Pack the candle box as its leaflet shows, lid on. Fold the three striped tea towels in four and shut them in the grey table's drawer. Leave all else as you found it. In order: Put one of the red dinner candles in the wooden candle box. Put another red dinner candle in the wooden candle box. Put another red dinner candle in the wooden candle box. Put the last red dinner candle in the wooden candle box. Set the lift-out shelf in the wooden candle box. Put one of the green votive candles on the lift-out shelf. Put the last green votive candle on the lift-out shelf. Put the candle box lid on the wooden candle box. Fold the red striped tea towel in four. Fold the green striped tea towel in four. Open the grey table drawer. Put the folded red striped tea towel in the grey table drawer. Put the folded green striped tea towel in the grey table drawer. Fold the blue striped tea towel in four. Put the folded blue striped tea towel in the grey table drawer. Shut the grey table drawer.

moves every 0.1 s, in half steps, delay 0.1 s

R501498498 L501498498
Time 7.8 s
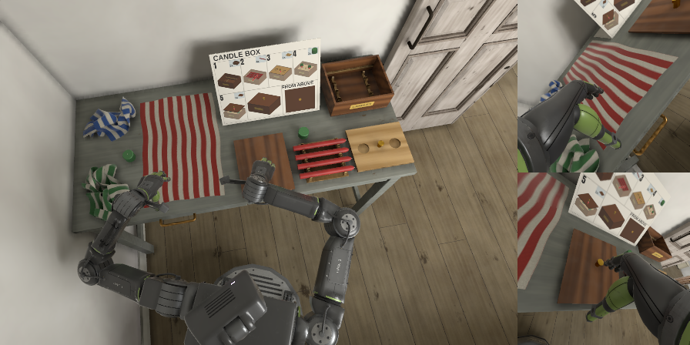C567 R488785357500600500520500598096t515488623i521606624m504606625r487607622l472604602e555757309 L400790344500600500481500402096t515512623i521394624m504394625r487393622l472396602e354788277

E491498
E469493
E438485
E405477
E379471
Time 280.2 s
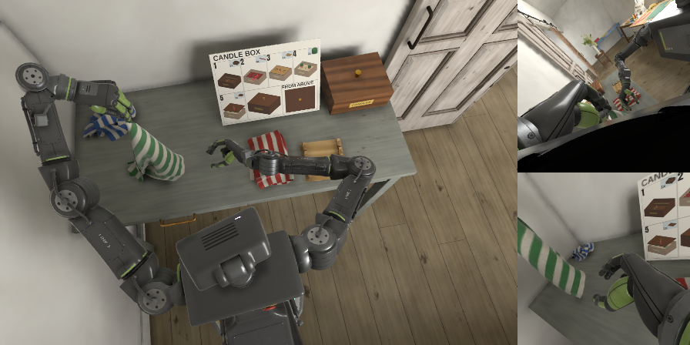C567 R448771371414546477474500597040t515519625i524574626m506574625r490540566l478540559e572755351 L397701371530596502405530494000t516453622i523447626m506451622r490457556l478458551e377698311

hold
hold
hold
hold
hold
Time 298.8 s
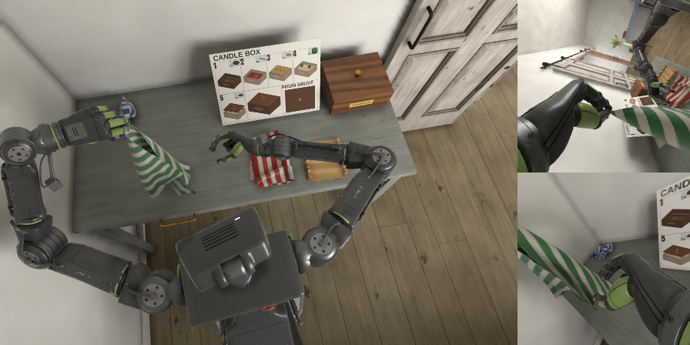C567 R454753367417536457454500589036t515521625i524572625m506572625r490540566l478540559e580733350 L405683354536568563410544504000t517453622i524447625m505452622r490457556l478458551e352717283

hold
hold
hold
hold
hold
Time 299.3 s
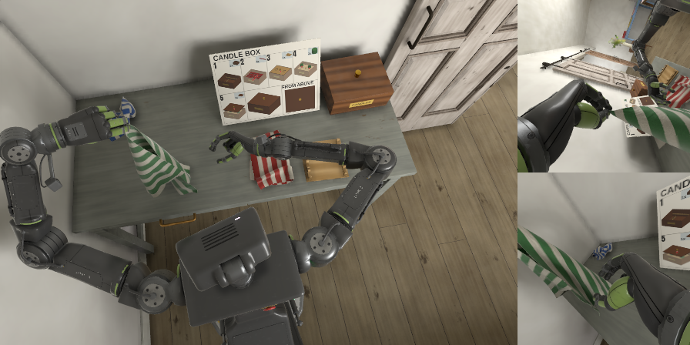C567 R454753367417536457454500589036t515521625i524572625m506572625r490540566l478540559e580733350 L405683354536568563410544504000t517453622i524447625m505452622r490457556l478458551e352717283

hold
hold
hold
hold
hold
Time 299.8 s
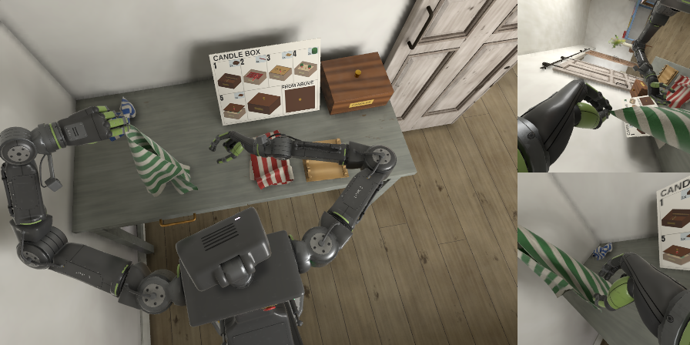C567 R454753367417536457454500589036t515521625i524572625m506572625r490540566l478540559e580733350 L405683354536568563410544504000t517453622i524447625m505452622r490457556l478458551e352717283

hold
hold
hold
hold
hold
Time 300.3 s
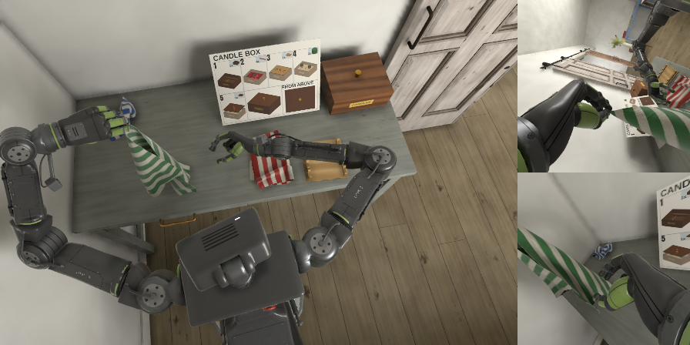C567 R454753367417536457454500589036t515521625i524572625m506572625r490540566l478540559e580733350 L405683354536568563410544504000t517453622i524447625m505452622r490457556l478458551e352717283

hold
hold
hold
hold
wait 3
R496498494
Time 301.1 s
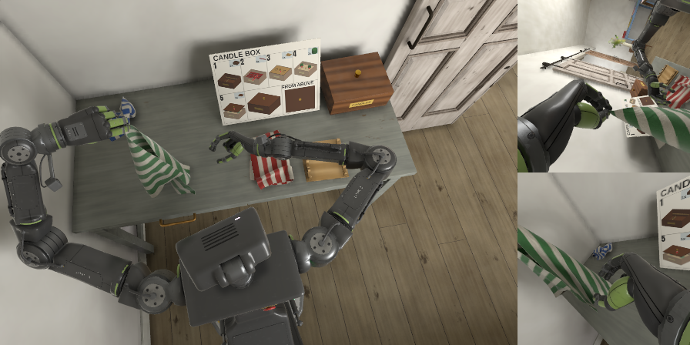C567 R454753367417536457454500589036t515521625i524572625m506572625r490540566l478540559e580733350 L405683354536568563410544504000t517453622i524447625m505452622r490457556l478458551e352717283

R490498488499504502500t500502500i500499500m500499500
R483496480499508502500t500501500
R477494475499512502500t500501500
R471492470499516502500t500505499i499497499m500497499
R467490468499518502500t500501500i500499500m500499500
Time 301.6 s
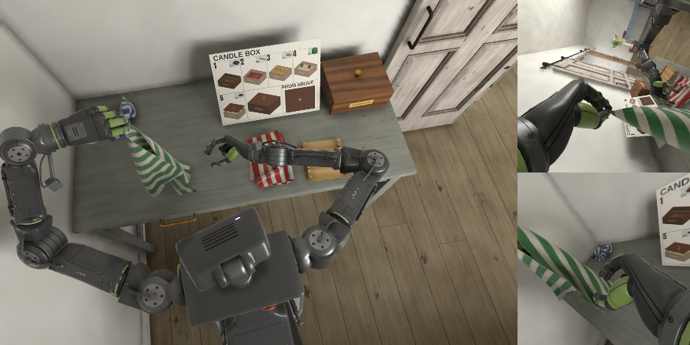C567 R449753362414535464462500592033t515523624i524571625m506571625r490540566l478540559e575746351 L405683354536568563410544504000t517453622i524447625m505452622r490457556l478458551e352717283

R465490467500518504500t500507498i500497499m500497499r500500499l501500500e449548517
R463490466500518504500t500501500i500498500m500498500r500500501
R463492466500518504500t500507499i500497500m500497499r500500499
R464494469499518502500t500499501i500499501m500499501r500500501
R463498475499514502500t500505500i500498500m500497500r500500499
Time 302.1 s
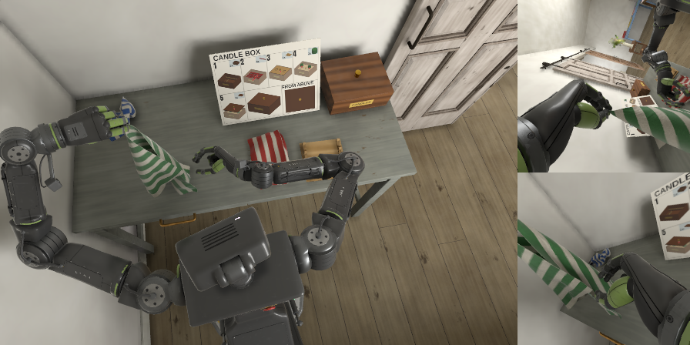C567 R438751354408532479478500598023t515529624i524567625m506567625r490540566l479540559e559758356 L405683354536568563410544504000t517453622i524447625m505452622r490457556l478458551e352716283

R460502478t500497501i500501500m500501501r500500501
R457510483500502500500i500501500m500501500e442518509
R459514488i500501500m500501500e450514506
R462512492e456514503
R469510491e463512502
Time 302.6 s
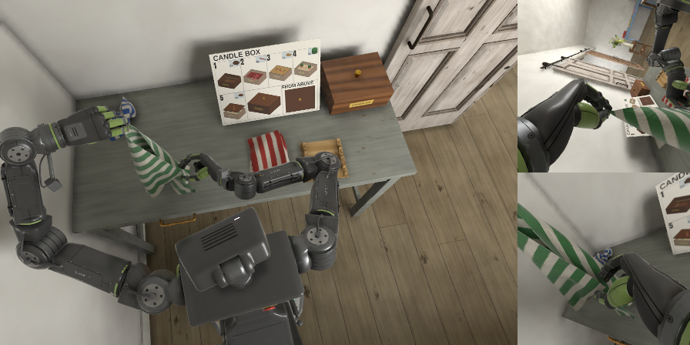C567 R426753350407532482481500598026t515527625i524568625m506568625r490540566l479540559e543764358 L405683354536568563410544504000t517453622i524447625m505452622r490457556l478458551e352716283

R480506495e475508501
R488502496e484502501
hold
hold
hold
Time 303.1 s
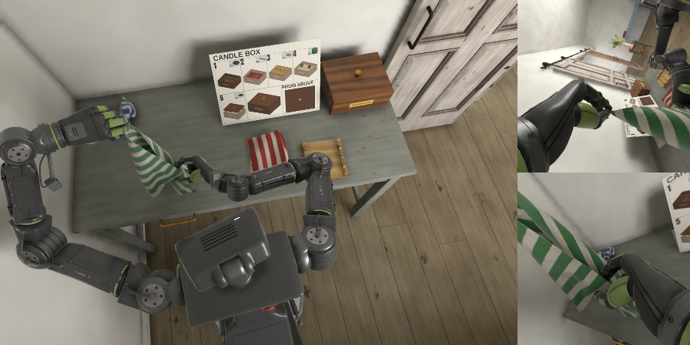C567 R422754350407532482481500598026t515526625i524567625m506567625r490540566l479540559e539765358 L405683354536568563410544504000t517453622i524447625m505452622r490457556l478458551e352716283

hold
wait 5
Rt500504499i500499500m500499500
R500498500t501510498i500497499m500496499r500500498l500500499
Rt500504500i500496500m500496500r500500499l500499500
R500496500t500502501m500496501
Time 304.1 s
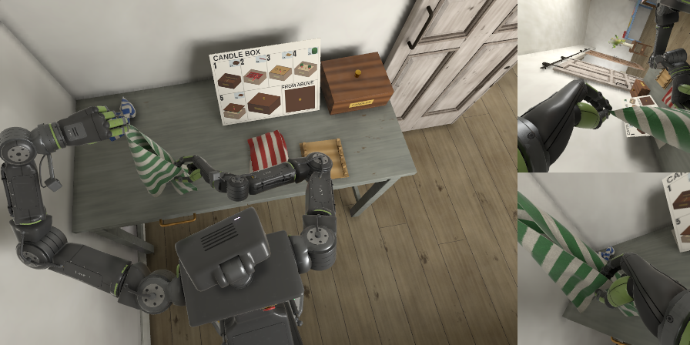C567 R422754350407532482481500598016t516533623i524565625m506564625r490540565l479539559e539765358 L405683354536568563410544504000t517453622i524447625m505452622r490457556l478458551e352716283

R500496500t499500501i500497501m500496501r500500501
Rt500502500i500496500
R501498498t500504499i500498500m500498499
Rt501510497i499496499m500495498r500501498l500501498
Rt500502500i500499500m500498500r500501500l500501500
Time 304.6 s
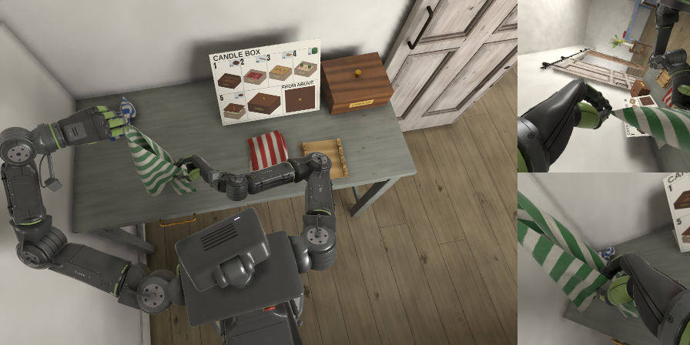C567 R422754350407532482481500598008t516536623i523561625m506559625r490540566l479539559e539765358 L405683354536568563410544504000t517453622i524447625m505452622r490457556l478458551e352716283

Rt500507498i499496499m500496499r500500498l500500499
Rt501513495i499492497m499493497r500500497l500500498
Rt502518493i499490497m499490496
Rr500500497l501501497
Rr500500497
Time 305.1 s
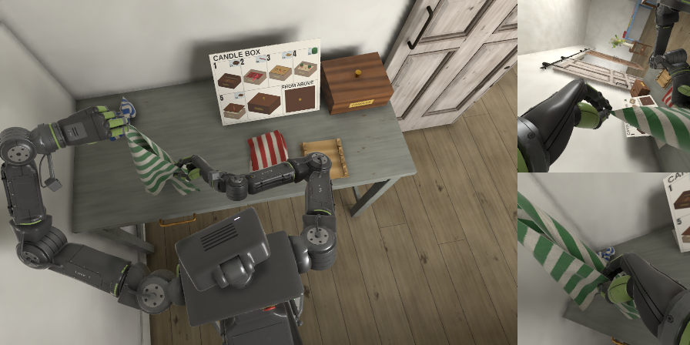C567 R422754350407532482481500598000t516543622i523556624m506554624r490540562l479540556e539765358 L405683354536568563410544504000t517453622i524447625m505452622r490457556l478458551e352716283

Rt501515494i498492497m500493497l501501498
Ri498491497r500500497l500500498
Rm500492497l500500498
Rt501516493m500492496r500501497l500500498
Ri499490496l500501498
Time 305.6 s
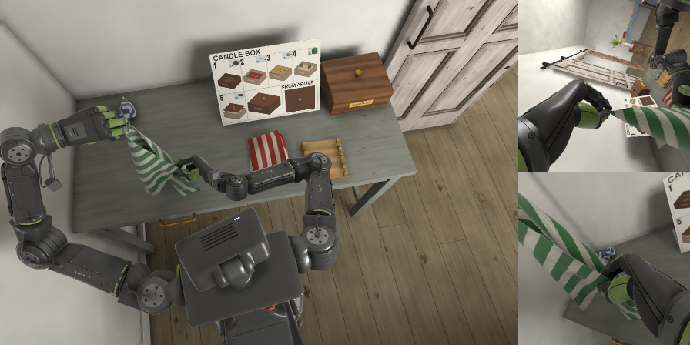C567 R422754350407532482481500598000t516543622i523556625m506553624r491541558l479540553e539765358 L405683354536568563410544504000t517453622i524447625m505452622r490457556l478458551e352716283

Rm499492496
Rr499501499l500501499
hold
Rr499501499
Rr500501499
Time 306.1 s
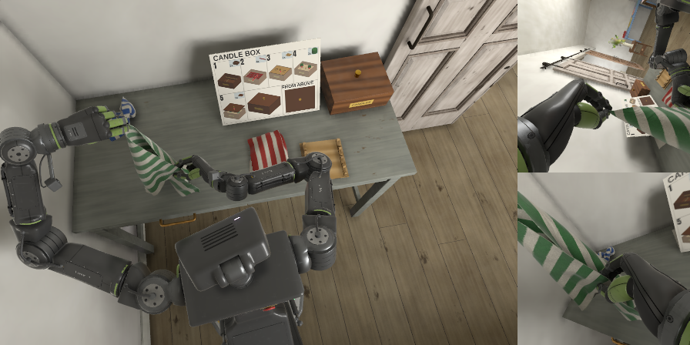C567 R422754350407532482481500598000t517543622i524555625m506553624r490542556l478542551e539765358 L405683354536568563410544504000t517453622i524447625m505452622r490457556l478458551e352716283

hold
hold
hold
hold
hold
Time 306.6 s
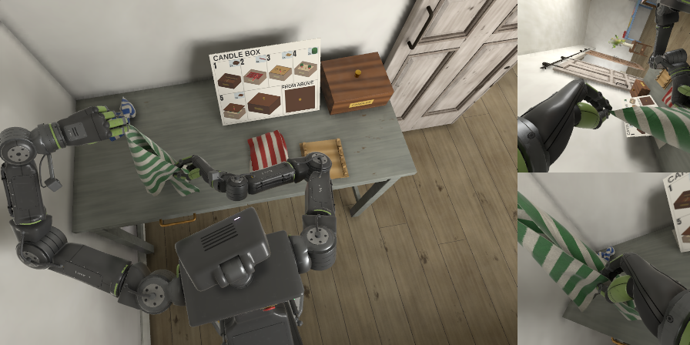C567 R422754350407532482481500598000t517543622i524555625m506553624r490543556l478542551e539765358 L405683354536568563410544504000t517453622i524447625m505452622r490457556l478458551e352716283

R505494498 L504498497498498499500
R510492498503500499500 L502498496496496498500
R518486500504502496500 L501496494495494497500
R524480501506502492500 L502496492494490495500
R530476499507500490500 L502496492492488494500
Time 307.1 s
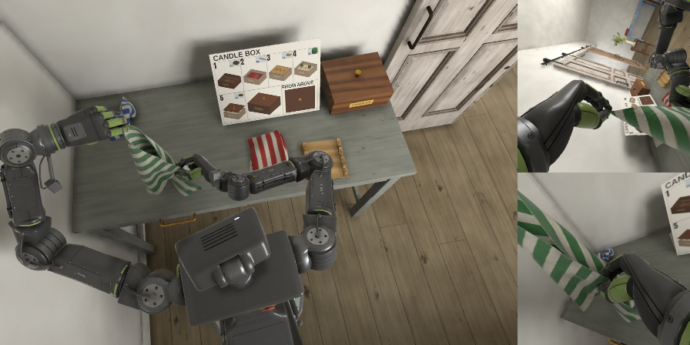C567 R425752350408536484482498598000t517543622i524555625m505553624r490543556l478542551e540761360 L404683354535570562412547498000t517453622i524447625m505452622r490457556l478458551e351717281

R531474500507500490500 L500496491492486494500
R531472500508502488500 L500498491492486494500
R531472500508502488500e514454512 L500498491491486491500
R531472500508502488500 L500496491491484491500
R530472499508500488500 L500496491491484491500
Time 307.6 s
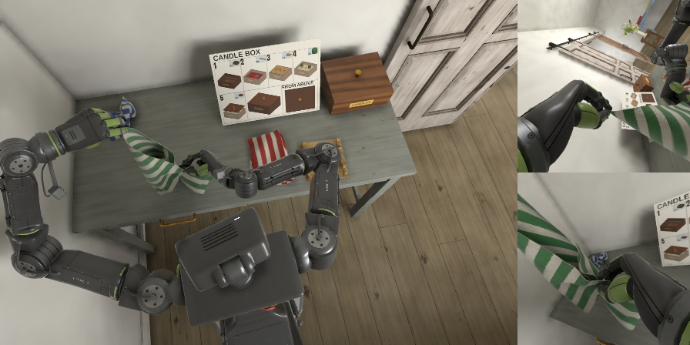C567 R433745351412546488483492598000t517543622i524555625m505553624r490543556l478542551e545750363 L403683352532572561417552482000t517453622i524447625m505452622r490457556l478458551e350717276

R529472501508500488500 L500496491490486493500
R530472499505502489500 L500496491490486493500e496496480
R530472499507502490500 L500496491491486491500e497492479
R529472501508502488500 L498496490491486491500
R528472498508500488500 L501496489490486493500
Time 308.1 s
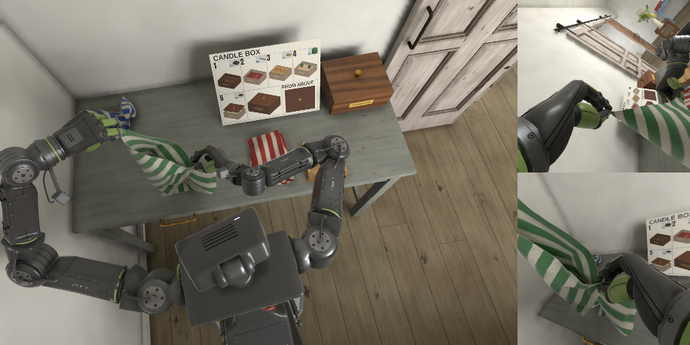C567 R441739351418556493483487598000t517543622i524555625m505553624r490543556l478542551e549740364 L402683350530575559425557466000t516453622i524447625m505452622r490457556l478458551e349716271

R525470499508500488500 L500498491492486494500
R527470500508502488500 L500496491493486492500
R525468499508502488500 L500496491490486493500
R523468498508502488500e508454497 L500496491490484493500
R523468498508502488500 L500498491491484491500
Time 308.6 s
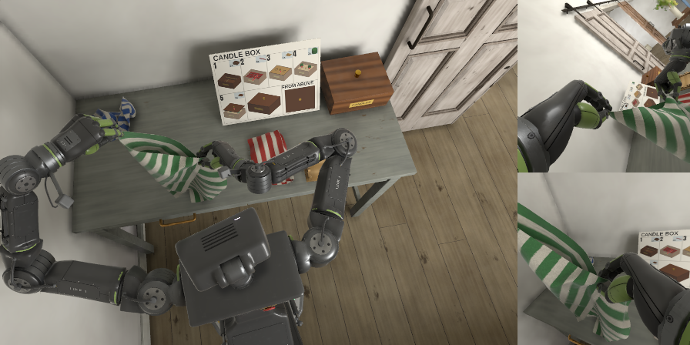C567 R447731352424565499483482597000t517543622i524555625m505553624r490543556l478542551e552729363 L401683347528578556435558451000t516453622i524447625m505452622r490457556l478458551e349715268

R525468499508502488500 L500498491491486491500
R522466500508500488500 L500496491490486493500
R521466499505500489500 L500496491490486493500
R521466497507502490500 L500496491490486493500
R521466497508502488500 L500496491490486493500
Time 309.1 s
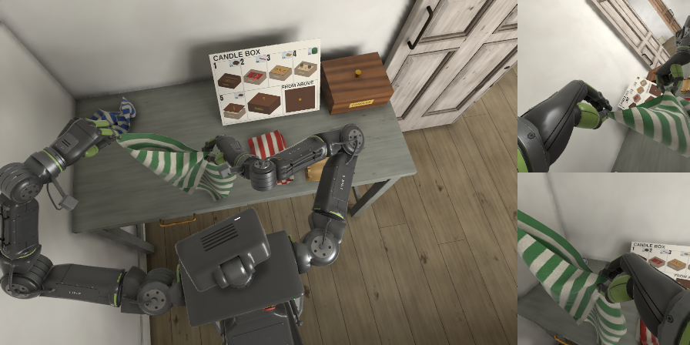C567 R453723352432573505482477596000t517543622i524555625m505553624r490543556l478542551e554719362 L400682345527581552448558437000t516453622i524447625m505452622r490457556l478458551e348714265

R521464497508502488500 L497496492492486494500
R519464498508500488500 L500496491493486492500
R519464498508500488500 L500498491491484491500
R517464497508502488500 L500498491490484493500
R517464497508502488500 L500496491490486493500
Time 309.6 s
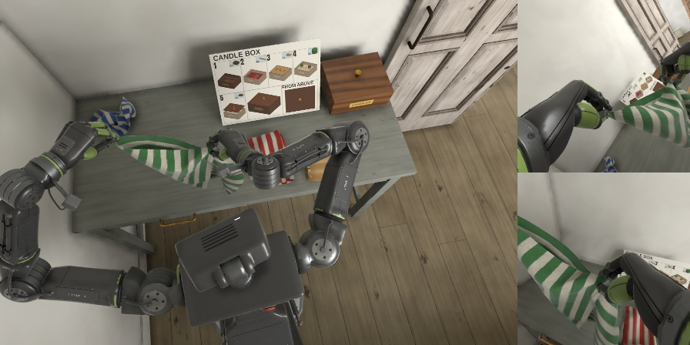C567 R458713352441580511480472594000t517543622i524555625m505553624r490543556l478542551e554710360 L399682343526583549462555426000t516453622i524447625m505452622r490457556l478458551e348713263

R518464496507502490500 L500496491490486493500
R518462496507502490500 L500496491490486493500
R515460496508502488500e502464487 L500496491492486494500
R514460498508502488500 L500498491490486493500
R515460496508502488500 L500496491491486491500
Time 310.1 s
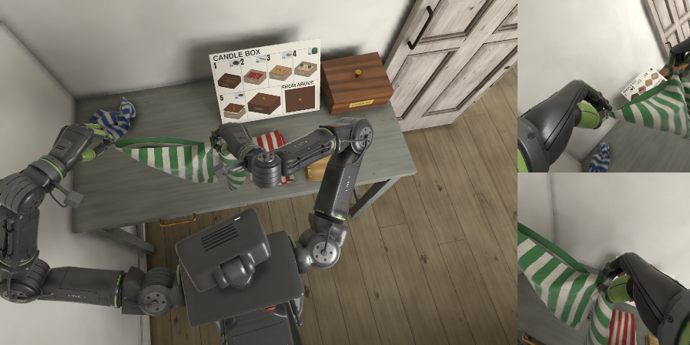C567 R462703352450585518478467592000t517543622i524555625m505553624r490543556l478542551e553700356 L398682341526586545477551417000t516453622i524448625m505452622r490457556l478458551e349712263

R513460496507500490500 L500496491491486491500
R511462496507500490500 L500498491490484493500
R511462496508502488500e500460478 L499496493492484494500
R511460496508502488500e508452471 L500496491490486493500
R510460494507502490500e505460473 L500496491490486493500
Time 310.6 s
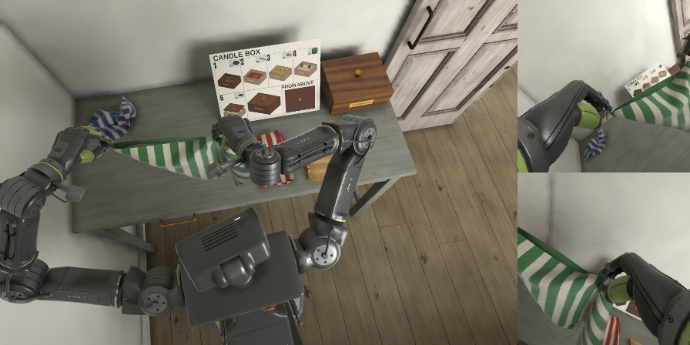C567 R465693351460588525475463590000t517543622i524555625m505553624r490543556l478542551e553690351 L397682339527587541493544411000t516453622i524448625m505452622r490457556l478458551e349710263

R509464496506502492500e504466475 L500496491492488494500
R508470497506500492500e508468475 L499498493494490495500
R508476497504500496500e507478481 L500498496496492496500
R505486498 L502498496496494498500
R504492500501500498500
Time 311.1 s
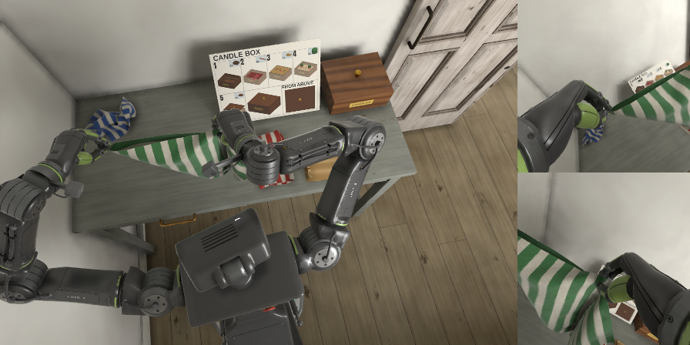C567 R466686351465589529474461588000t517543622i524555625m505553624r490543556l478542551e554683346 L396682337528588539503539408000t516453622i524448625m505452622r490457556l478458551e350708263

hold
hold
hold
hold
hold
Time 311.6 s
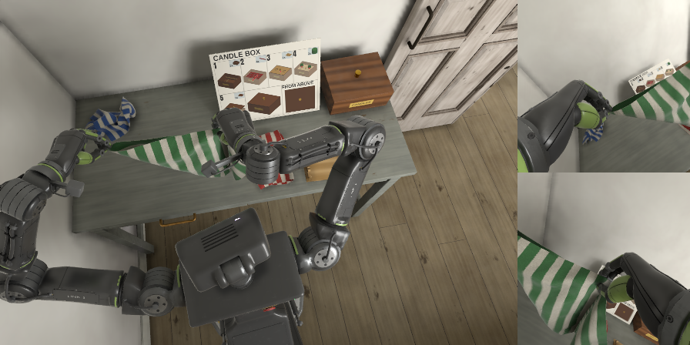C567 R466686351466589529474461588000t517543622i524555625m505553624r490543556l478542551e554683346 L396682338528588539504539408000t516453622i524448625m505452622r490457556l478458551e350708263

hold
hold
hold
hold
hold
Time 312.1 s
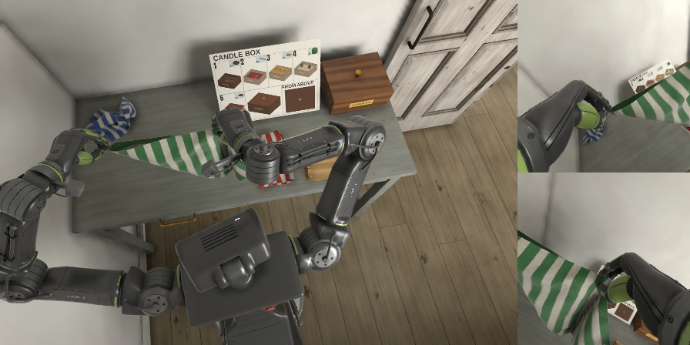C567 R466686351466589529474461588000t517543622i524555625m505553624r490543556l478542551e554683346 L396682338528588538503539408000t516453622i524448625m505452622r490457556l478458551e350708263

hold
hold
hold
hold
hold
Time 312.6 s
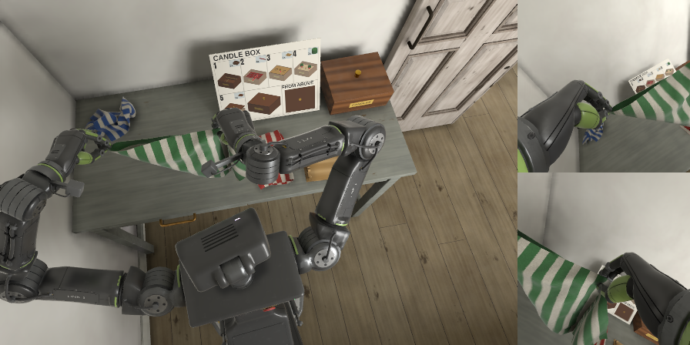C567 R466686351466589529474461588000t517543622i524555625m505553624r490543556l478542551e554683346 L396682338528588538503539408000t516453622i524448625m505452622r490457556l478458551e350708263

hold
hold
hold
hold
hold
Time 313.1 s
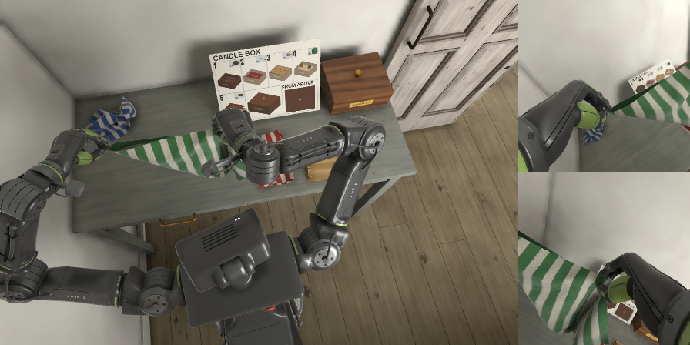C567 R466686351466589529474461588000t517543622i524555625m505553624r490543556l478542551e554683346 L396682338528588539503539408000t516453622i524448625m505452622r490457556l478458551e350708263

hold
hold
hold
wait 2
R503504499499500502500 L504498500500502500500
R501512498498500504500 L504498500502504501500
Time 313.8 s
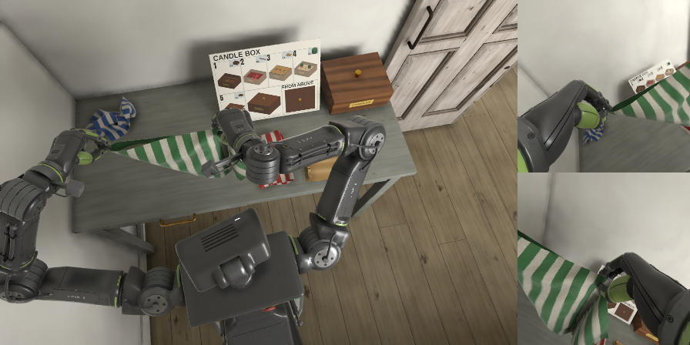C567 R466687351465589529474461588000t517543622i524555625m505553624r490543556l478542551e554684346 L396682338528588538503539408000t516453622i524448625m505452622r490457556l478458551e350708263

R500522500496500507500 L505500503504506504500
R497532501495498511500 L505500503505508507500
R497540501492498512500 L505500503505510507500
R496546500491498513500 L506500505506512510500
R493548501491498513500 L506502505506514510500
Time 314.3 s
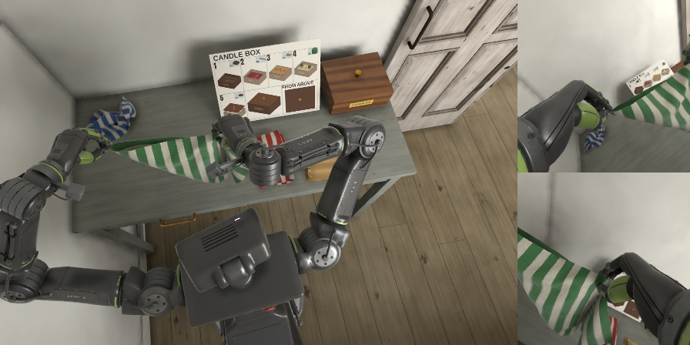C567 R464696351457587523476464590000t517543622i524555625m505553624r490543556l478542551e556690350 L397683339526588540493543410000t516453622i524448625m505452622r490457556l478458551e349709263

R493546501491498513500 L507502504507514508500
R491546500491498513500 L505500503507512508500
R488548501491498513500 L505500503506512510500
R487546500491498513500e505530512 L506502505506512510500
R487546500490498515500 L506502505507514508500
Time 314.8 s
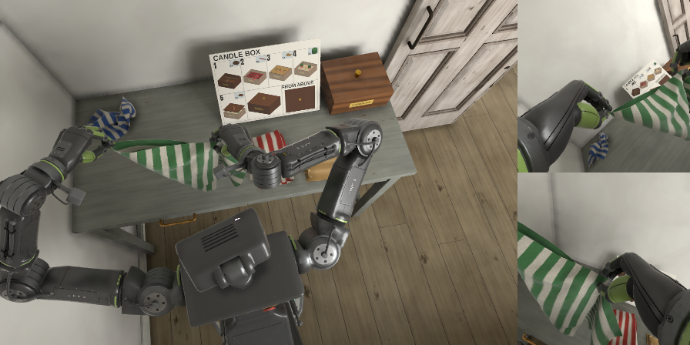C567 R460710352445583515479469593000t517543622i524555625m505553624r490543556l478542551e558699354 L398684341523588543478547415000t516453621i524448625m505452622r490457556l478458551e349711264

R485544499490500515500 L507502504507514508500e499502497
R482544500490500515500 L505500503506512510500e499500497
R480544499491498513500 L505500503506512510500
R481544497491498513500 L504502504507514508500
R481542497490498515500 L507502504507514508500
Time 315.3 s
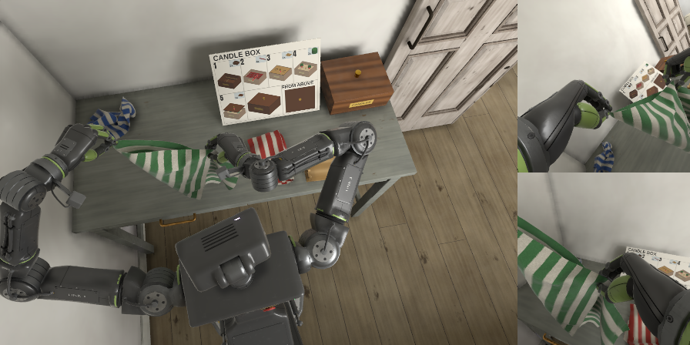C567 R454722351434575507482475595000t517543622i524555625m505553624r490543556l478542551e557710359 L398684342521587545463550422000t516453621i524448625m505452622r490457556l478458551e349712264

R479542498490498515500 L505502503506512510500
R479542498490498515500 L507500504506512510500
R477540497490498515500 L507500504506512510500
R475540496490498515500 L507502504508512511500
R473540495491498513500e486542511 L505502503507514508500
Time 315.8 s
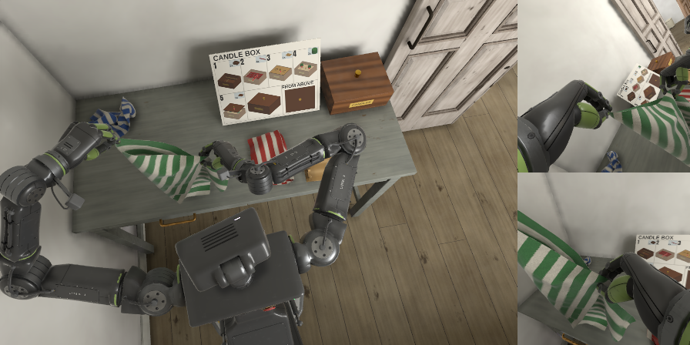C567 R446734351424565498483482597000t517543622i524555625m505553624r490543556l478542551e554723362 L399686344518586548449550430000t516452621i524448625m505452622r490457556l478458551e349713265

R473538495491498513500e483540507 L505500503507514508500
R472538497490498515500 L504500504506512510500
R470536496490498515500 L507502504506512510500
R470534498490500515500 L507502504506514510500
R468534497490500515500 L504502504507514508500
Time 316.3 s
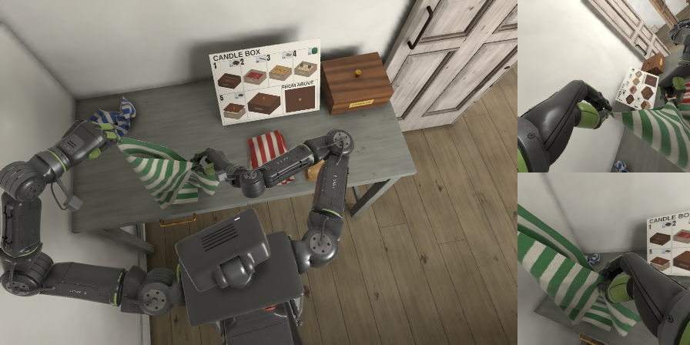C567 R437744350416554491483489598000t517543622i524555625m505553624r490543556l478542551e548736364 L400687346517584551437549440000t516452621i524448625m505452622r490457556l478458551e349714267

R467534495492498516500 L504500504507512508500
R465532494492498516500e475546496 L505500503506512510500
R464532495490498515500e476544495 L507502504506514510500
R464530495490498515500 L507502504506514510500
R464528495491498513500 L507502504506512510500
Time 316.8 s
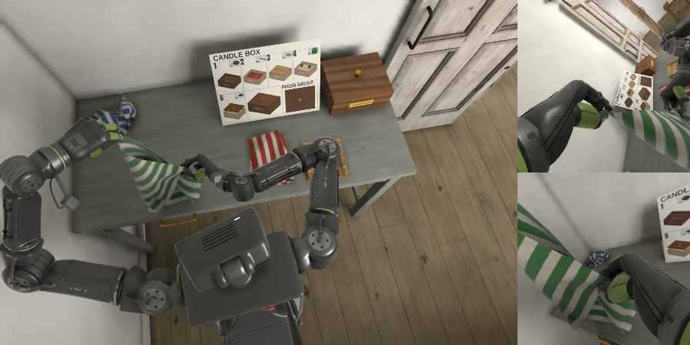C567 R426753349410541485482496598000t517543622i524555625m505553624r490543556l478542551e542750363 L400688348517582554425546452000t516452621i524448625m505452622r490457556l478458551e349714270

R466524496492500512500 L505500503507510508500
R470520496492500512500 L504500502505510507500
R482512495496500509500 L504500500504508504500
R490506497497500505500 L504498500503504504500
hold
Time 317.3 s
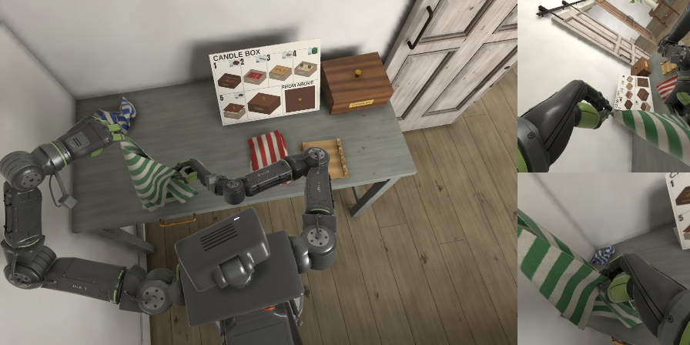C567 R419758348407532483482500598000t517543622i524555625m505553624r490543556l478542551e537760361 L401688349516581557420544460000t516452621i524448625m505452622r490457556l478458551e349715271

hold
hold
L504498497
hold
hold
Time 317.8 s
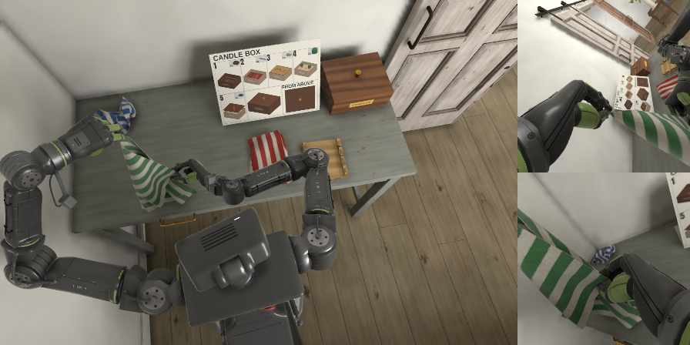C567 R418758348407532483482500598000t517543622i524555625m505553624r490543556l478542551e536760360 L401688349516581557419544460000t516452621i524448625m505452622r490457556l478458551e349715271

hold
hold
hold
hold
hold
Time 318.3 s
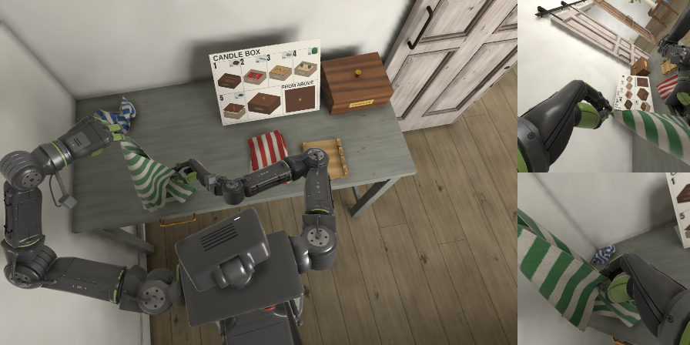C567 R418758348407532483482500598000t517543622i524555625m505553624r490543556l478542551e536760360 L401688349516581557419544460000t516452621i524448625m505452622r490457556l478458551e349715271

hold
hold
hold
hold
hold
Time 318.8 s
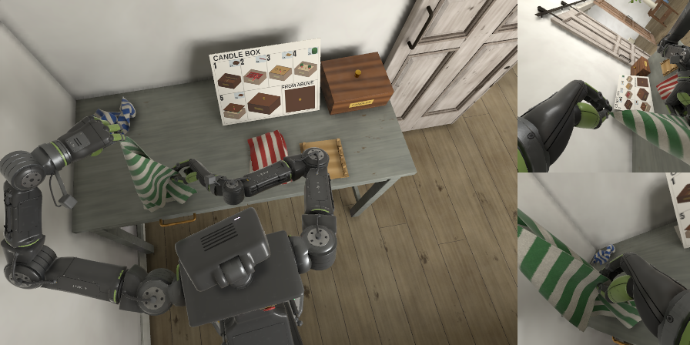C567 R418758348407532483482500598000t517543622i524555625m505553624r490543556l478542551e536760360 L401688349516581557419544460000t516452621i524448625m505452622r490457556l478458551e349715271

hold
hold
hold
hold
hold
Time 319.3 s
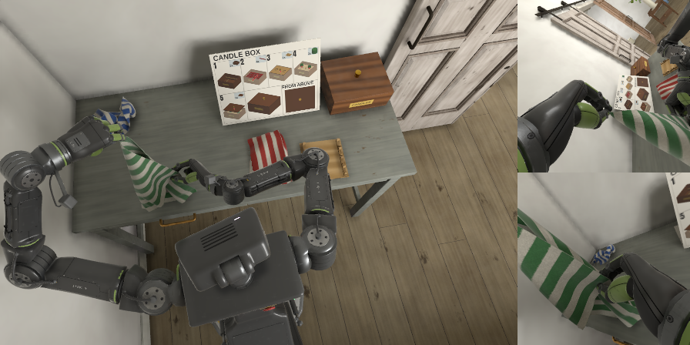C567 R418758348407532483482500598000t517543622i524555625m505553624r490543556l478542551e536760360 L401688349516581557419544460000t516452621i524448625m505452622r490457556l478458551e349715271

hold
hold
Ri497491497
Rt500511496i498493498m500496498r500500502l500500501
Rt499500500i499499500m501502500r500498506l501498505
Rt498492501i500504500m501507501
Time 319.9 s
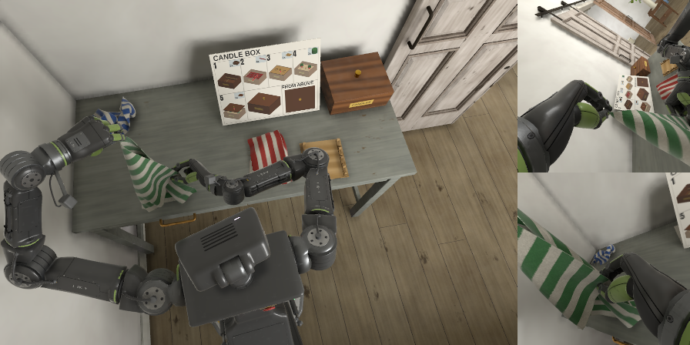C567 R418758348407532483482500598000t517543623i524556625m506553624r490542557l478542552e536760360 L401688349516581557419544460000t516452621i524448625m505452622r490457556l478458551e349715271

Rt498490502i500505500m501508501r500498507l501498506
Rt498490501i500505500m500507501
Rt500493501i500506501m500506501r500500504l500500503
Rt500495500
Ri500503500m500502500l500500501
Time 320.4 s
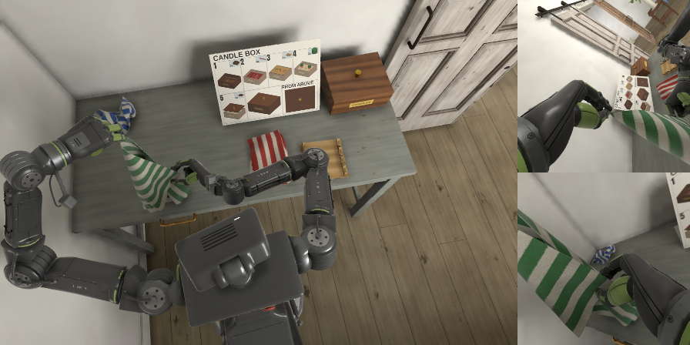C567 R418758348407532483482500598017t515531624i524563625m506563625r490540565l479539559e536760360 L401688349516581557419544460000t516452621i524448625m505452622r490457556l478458551e349715271

Rt500499500
Rt500497500i500503500m500503500
R504498500
R509498500
R513496500
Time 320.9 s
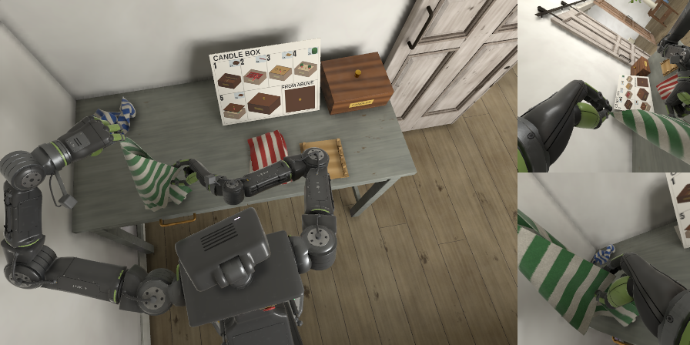C567 R419758349407532483482500598024t515527624i524567626m506567626r490540566l479539559e537760360 L401688349516581557419544460000t516452621i524448625m505452622r490457556l478458551e349715271

R515496501e514492503
R515496501
R512498499
hold
R503498499
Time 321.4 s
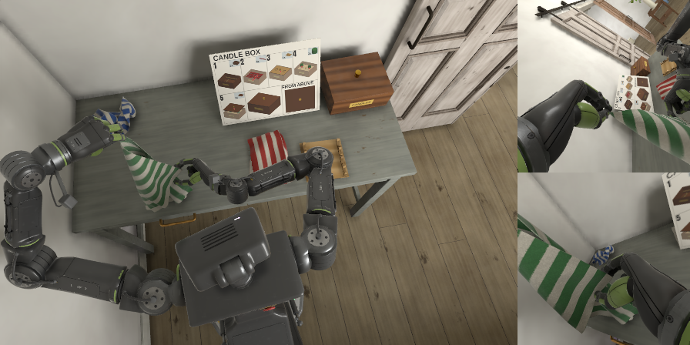C567 R422758349407532483482500598025t515527624i524567626m506567626r490540566l479539559e540759361 L401688349516581557419544460000t516452621i524448625m505452622r490457556l478458551e349715271

hold
hold
hold
hold
hold
